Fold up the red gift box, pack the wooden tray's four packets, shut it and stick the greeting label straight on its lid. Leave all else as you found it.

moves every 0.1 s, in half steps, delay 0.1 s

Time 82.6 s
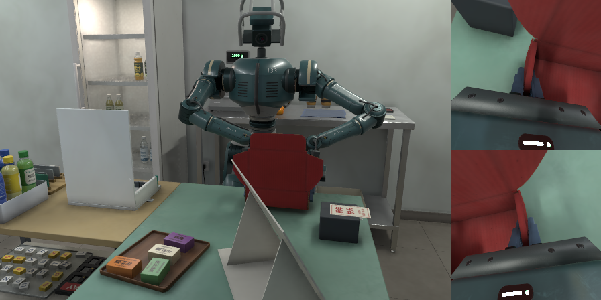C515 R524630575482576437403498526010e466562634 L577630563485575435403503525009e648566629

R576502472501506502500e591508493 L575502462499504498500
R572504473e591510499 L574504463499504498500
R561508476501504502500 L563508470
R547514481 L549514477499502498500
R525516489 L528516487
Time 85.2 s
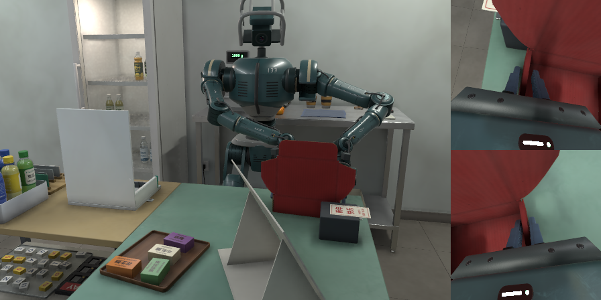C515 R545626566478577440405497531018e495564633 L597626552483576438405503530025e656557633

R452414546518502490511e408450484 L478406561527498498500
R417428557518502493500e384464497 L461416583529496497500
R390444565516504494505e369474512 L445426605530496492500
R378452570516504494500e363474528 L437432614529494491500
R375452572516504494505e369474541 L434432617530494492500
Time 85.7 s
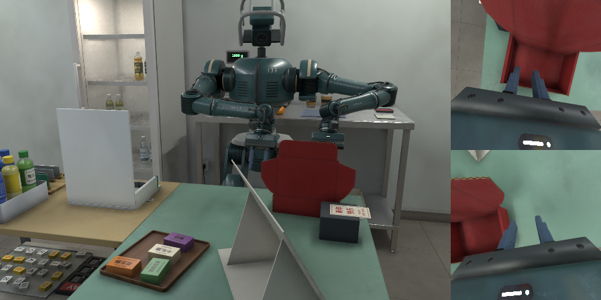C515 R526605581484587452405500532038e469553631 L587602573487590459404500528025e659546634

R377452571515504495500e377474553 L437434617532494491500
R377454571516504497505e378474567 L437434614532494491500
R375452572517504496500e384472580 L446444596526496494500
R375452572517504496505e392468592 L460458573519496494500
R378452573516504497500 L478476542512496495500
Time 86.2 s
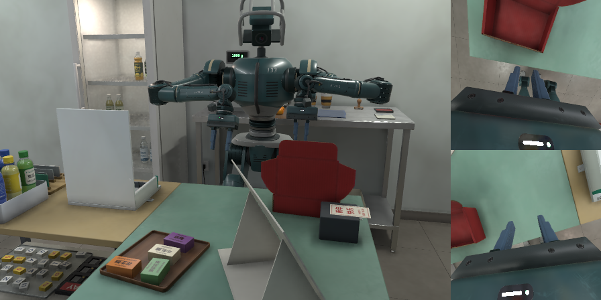C515 R492591601488593465406501535052e434545647 L571585602496598483403500524025e649542622

R378452573515504495504 L492492515
R377452571516504494500
R379452571517504496503
R399460560513502497500
R424470544510502497500
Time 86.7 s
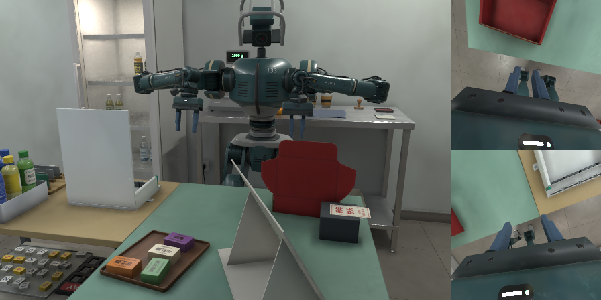C515 R460577620491597477407500537061e412538679 L570583606497599486403501523025e645541618

R457484524
R485496507
hold
hold
hold
hold
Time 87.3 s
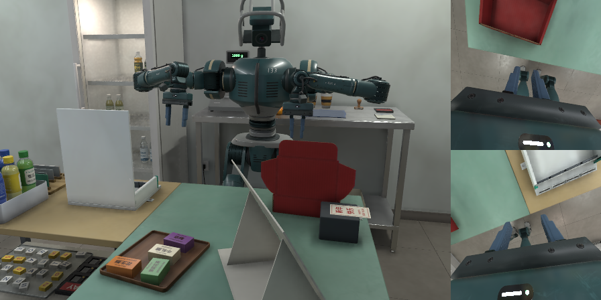C515 R452574625492598481407500538061e409537690 L570583606497599486403501523025e645541618

R500500500
L498498501
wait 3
B500500502
B500498508
B500496518
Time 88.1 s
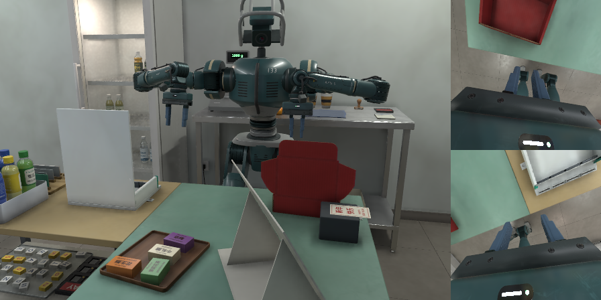C515 R452574624492598481407500538061e409537690 L570583606497599486403501523025e645541618

B500494528
B500492538
R500500500 B500490548
B500488556
B500486563
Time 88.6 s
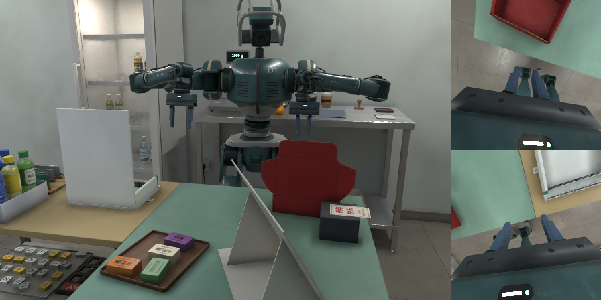C515 R459574615494598480403500526061e408537674 L578583610499599486401501511025e651541632

B500485568
B500484573
B500484576
B500484577
B500483577
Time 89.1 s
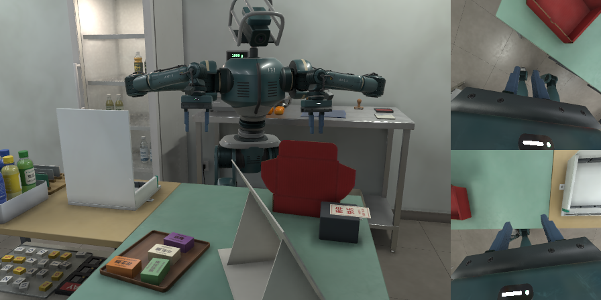C515 R478574597500598479400500500061e413537641 L593583624503599486401501484025e658541664

B500483576
B501484574
B501486569
B500487563
B500488556
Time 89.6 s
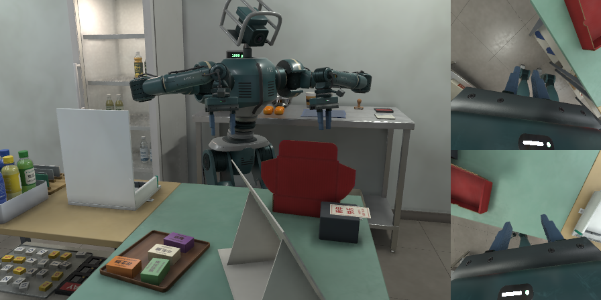C515 R502574583506598480404500471061e428537607 L605583643507599487410501456025e656541700

B500489549
B500491540
B500494530
B500496520
B499498510
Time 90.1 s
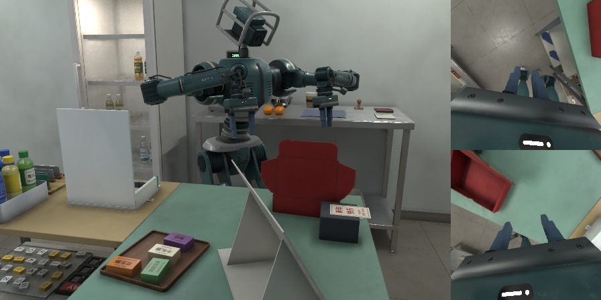C515 R519574579509598481411500455061e441537589 L610583655509599489419501441025e650541720

hold
B500500501
B500499503
B500499505
B500499506
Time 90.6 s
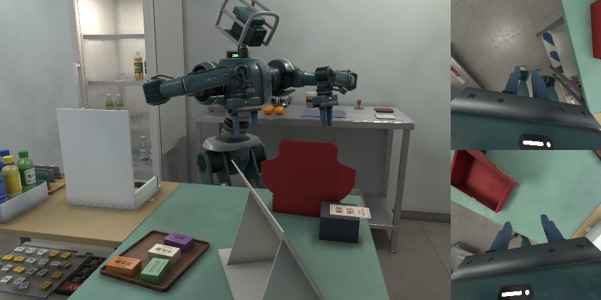C515 R521574579510598481412500453061e443537588 L610583657509599489420501439025e648541723

B500498507
B500498509
B500498511
B500498512
B500497512
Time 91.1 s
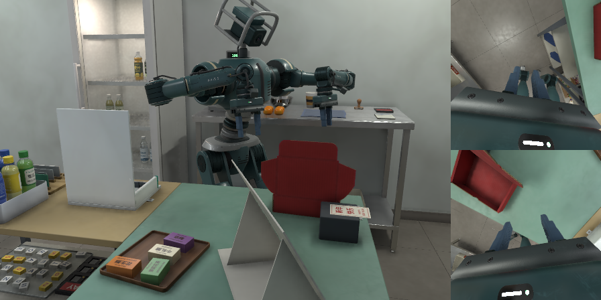C515 R524574578510598482413500450061e446537585 L611583659510599489422501437025e647541727

B500497513
B500497514
B500497515
B500496516
B500496517
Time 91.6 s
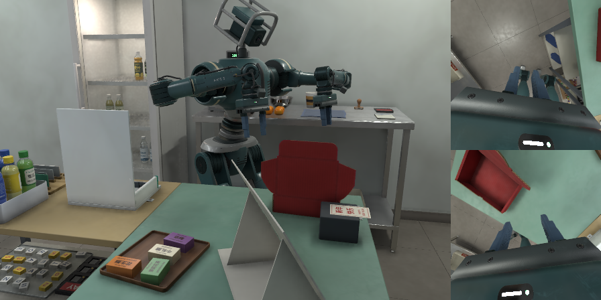C515 R529574578511598482416500446061e450537580 L612583663510599490426501433025e644541732

B500496517
B500497517
B500497517
B499496517
B499496517
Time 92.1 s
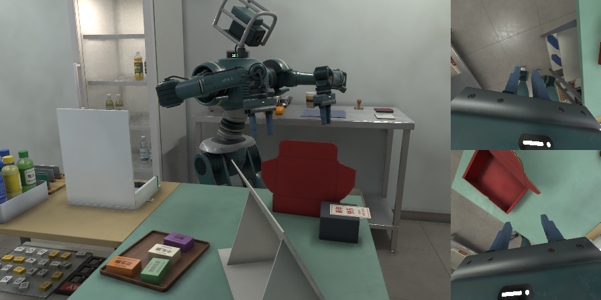C515 R536574578512598483420500440061e457537575 L612583669511599490430501428025e640541739

B500496517
B500497517
B500497516
B500497515
B500497515
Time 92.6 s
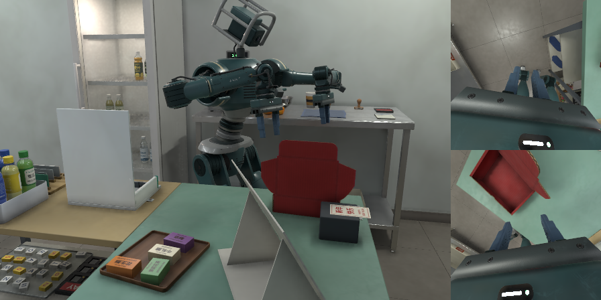C515 R542574578513598484424500435061e465537569 L612583674511599491436501424025e635541747

B500497514
B500497513
B500497511
B500498510
B500498509
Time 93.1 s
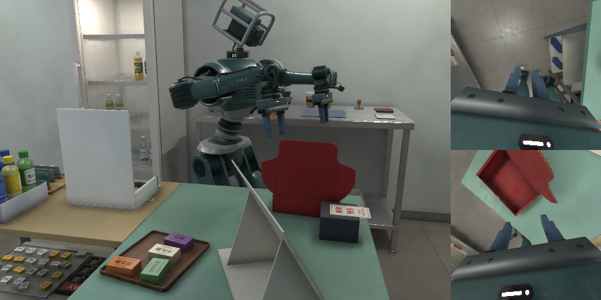C515 R547574578514598485427500431061e469537566 L612583678512599492439501421025e632541751

B500498508
B500498507
B500499506
B500499504
hold
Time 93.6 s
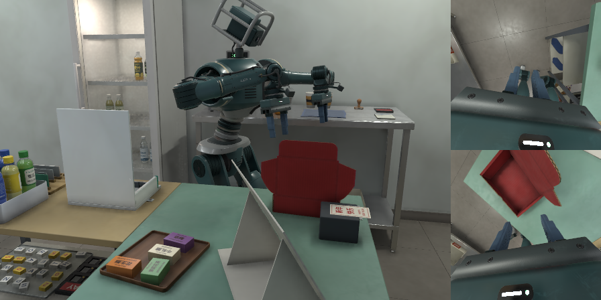C515 R550574579515598485429500429061e472537564 L612583680512599492442501419025e630541754

hold
hold
hold
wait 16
R500508500e500508500 L500508500e500508500
R500520500e500520500 L500520500e500520500
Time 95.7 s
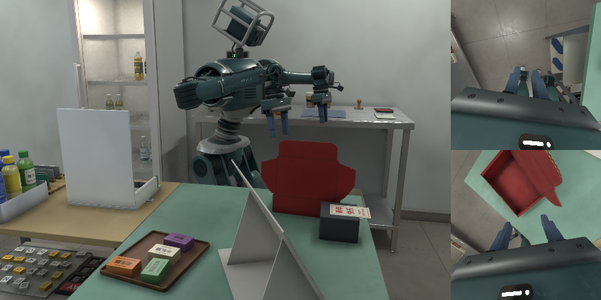C515 R550574579515598485430500429061e473537564 L612583680512599492442501419025e629541754

R500534500e500534500 L500534500e500534500
R500544500e500542500 L500544500e500542500
R500554500e498546501 L500554500e500548503
R500550500e498546501 L500550500e500548503
R500542500e500542500 L500542500e500542500
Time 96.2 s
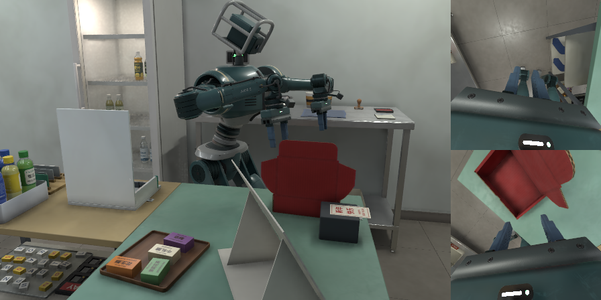C515 R550585579515598485430500429061e472546564 L612593680512599492442501419025e629551754

R500540500e500540500 L500538500e500538500
R500536500e500536500 L500536500e500536500
R500530500e500532500 L500532500e500532500
R500530500e500530500 L500530500e500530500
R500532500e500530500 L500530500e500530500
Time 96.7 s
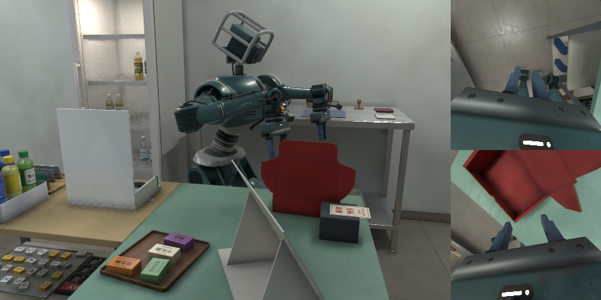C515 R550595579515598485430500429061e472557564 L612604680512599492442501419025e629561754

R500532500e500530500 L500532500e500532500
R500528500e500530500 L500530500e500530500
R500526500e500528500 L500526500e502526499
R500534500e500536500 L500534500e500534500
R499534498e500536500 L500534500e500536500
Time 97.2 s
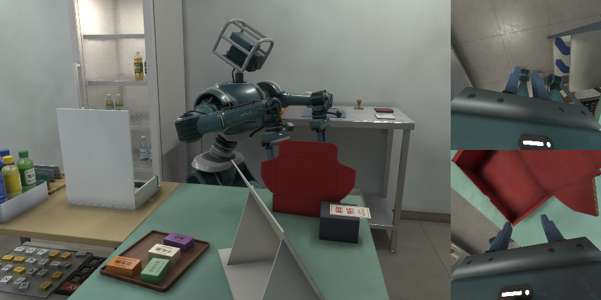C515 R550604579515598485430500429061e472565564 L612612680512599492442501419025e629570754

R500528500e500532500 L500528500e500530497
R500518500e502526499 L500518500e502526499
hold
L500500500
hold
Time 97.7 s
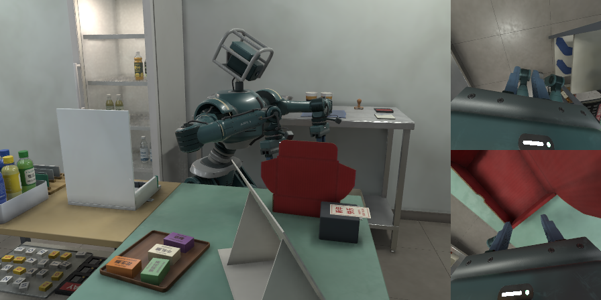C515 R550610579515598485430500429061e473573564 L612619680512599492442501419025e629577754

hold
hold
R469498510501506502500
R434498515503514503500
R401502482504526502500
